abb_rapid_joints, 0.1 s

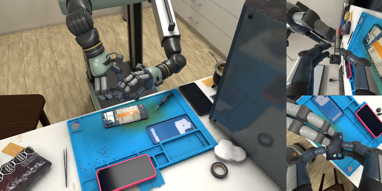R joints 10 88 164 19 -71 27, 708 -215 130, 34 25 -91, 74 -66 10, 37, tips 0 -28 129, 12 24 130, -12 29 131. L joints -12 67 226 104 -62 -114, 714 -185 126, 33 -94 1, -3 -2 -100, 24, tips 0 21 145, 12 -20 147, -12 -20 147. Torso joints 624. Camera 1240 -338 660, -65 26 -71, 38 93 0
T_ROB_R: MoveAbsJ [10.4,87.8,164.2,18.9,-71.0,26.7], vmax, fine, tool0;
T_ROB_R: g_MoveTo 37.3;
T_ROB_R: Set_thumb [0.0,-27.8,129.4];
T_ROB_R: Set_index [11.5,24.2,129.7];
T_ROB_R: Set_middle [-11.5,29.0,131.1];
T_ROB_L: MoveAbsJ [-12.1,67.2,226.4,104.0,-61.7,-114.3], vmax, fine, tool0;
T_ROB_L: g_MoveTo 24.0;
T_ROB_L: Set_thumb [0.0,21.4,145.2];
T_ROB_L: Set_index [11.5,-19.7,146.7];
T_ROB_L: Set_middle [-11.5,-19.7,146.7];
Set_torso [624.4];

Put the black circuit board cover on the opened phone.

T_ROB_R: g_MoveTo 21.8;
T_ROB_R: Set_thumb [0.0,-25.7,128.5];
T_ROB_R: Set_index [11.5,23.5,129.4];
T_ROB_R: Set_middle [-11.5,25.0,129.6];
T_ROB_L: g_MoveTo 16.4;
T_ROB_L: Set_thumb [0.0,17.5,145.2];
T_ROB_L: Set_index [11.5,-14.8,146.7];
T_ROB_L: Set_middle [-11.5,-14.8,146.7];
